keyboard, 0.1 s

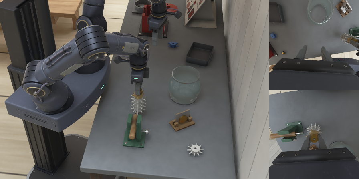R 7 1080 1229, 0 100 0, 15 0 99, 27. L 96 972 1449, 0 100 0, -41 0 -91, 52. Base. Camera 1250, -1 66 75, 100 1 0

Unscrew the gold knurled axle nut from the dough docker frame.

R> q11 x13
